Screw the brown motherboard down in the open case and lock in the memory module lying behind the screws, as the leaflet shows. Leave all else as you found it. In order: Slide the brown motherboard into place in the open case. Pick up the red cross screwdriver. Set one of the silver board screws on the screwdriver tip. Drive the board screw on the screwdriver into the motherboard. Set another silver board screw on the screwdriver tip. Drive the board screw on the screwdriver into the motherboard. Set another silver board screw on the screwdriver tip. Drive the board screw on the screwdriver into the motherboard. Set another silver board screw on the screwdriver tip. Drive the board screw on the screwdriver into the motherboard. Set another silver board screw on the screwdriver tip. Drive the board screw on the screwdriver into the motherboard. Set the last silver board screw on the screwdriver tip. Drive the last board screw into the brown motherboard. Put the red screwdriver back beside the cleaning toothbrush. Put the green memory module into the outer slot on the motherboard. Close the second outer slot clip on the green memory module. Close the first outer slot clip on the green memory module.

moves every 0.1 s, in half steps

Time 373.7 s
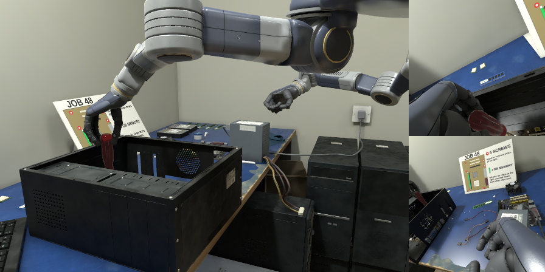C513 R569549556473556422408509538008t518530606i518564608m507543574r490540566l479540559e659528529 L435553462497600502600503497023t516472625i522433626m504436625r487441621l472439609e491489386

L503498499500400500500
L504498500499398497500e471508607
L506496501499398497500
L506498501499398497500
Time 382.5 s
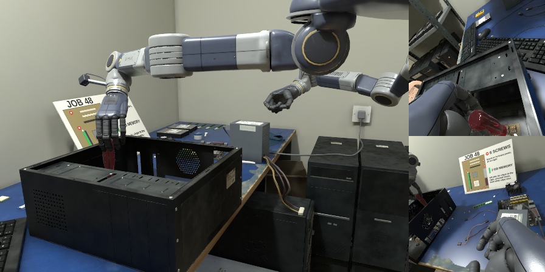C513 R569549556473556422408509538008t518530606i518564608m507543574r490540566l479540559e659529529 L437556462499600498502502600023t516472625i521433626m504436625r487441621l472439609e485499429

hold
hold
hold
L503498499
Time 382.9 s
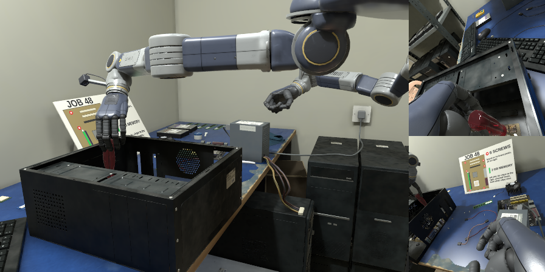C513 R569549556473556422408509538008t518530606i518564608m507543574r490540566l479540559e659529529 L437556462499600498502502600023t515472625i521433626m504436626r487441621l472439609e485499430

L503494499
hold
L502496496
hold
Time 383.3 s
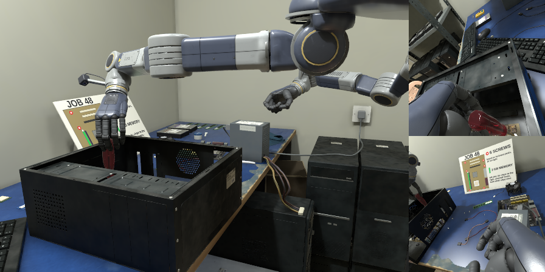C513 R569549556473556422408509538008t518530606i518564608m507543574r490540566l479540559e659529529 L436556462500600498502502600023t515472625i521433626m504436626r487441621l472439609e485499429

Lt504474491
L503496499
hold
hold
hold
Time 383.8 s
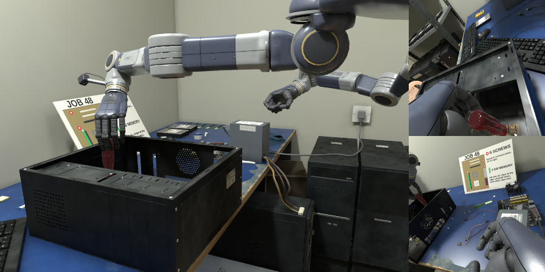C513 R569549556473556422408509538008t518530606i518564608m507543574r490540566l479540559e659529529 L436556462499600498502502600023t516473625i521433626m505436626r487441621l472439609e485499430

L505498498
L508498497
L506500497
L504502497
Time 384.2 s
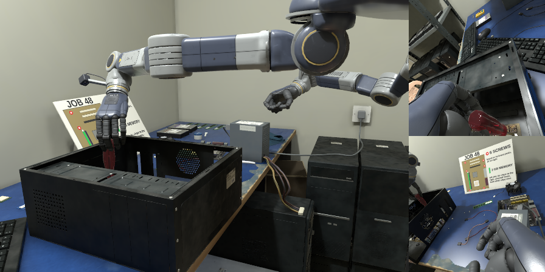C513 R569549556473556422408509538008t518530606i518564608m507543574r490540566l479540559e659529529 L437556462499600498502502600023t516473625i521433626m505436626r487441621l472439609e485499429

L503502499
L503502499
hold
hold
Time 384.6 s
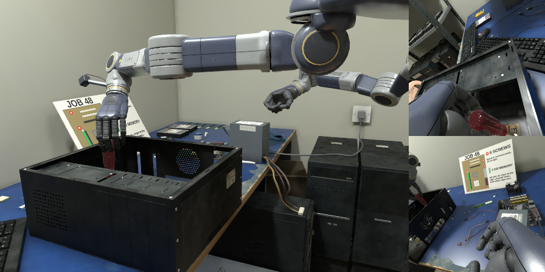C513 R569549556473556422408509538008t518530606i518564608m507543574r490540566l479540559e659529529 L437557462499600498502502600023t516473625i521433626m505436626r487441621l472439609e485499429

L499500497499538497500
L495500497497578496500e493486444
L497500496499590497500
L502502496500592500500e497482419
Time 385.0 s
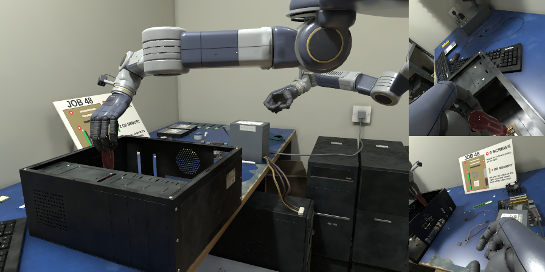C513 R569549556473556422408509538008t518530606i518564608m507543574r490540566l479540559e659528529 L436557462500600498554502584023t516473625i521433626m505436626r487441621l472439609e484497418

L503500495500592500500
L502500496500590500500e510484415
L501502498500590500500
L503502499500590500500e522492414
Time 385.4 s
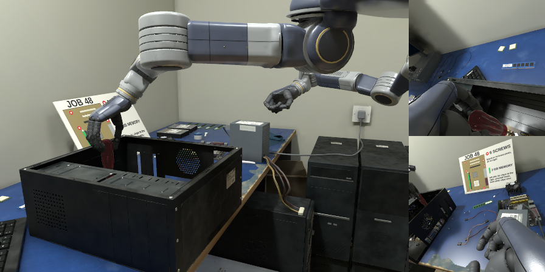C513 R569549556473556422408509538008t518530606i518564608m507543574r490540566l479540559e659528529 L436557462499600497596502529023t516473625i521433626m505436626r487441621l472439609e486493399

L501500498500590500500
L499502497500590500500t504473490m500505498e530498425
L501502498502590501500
L501502498501586498500e527496449
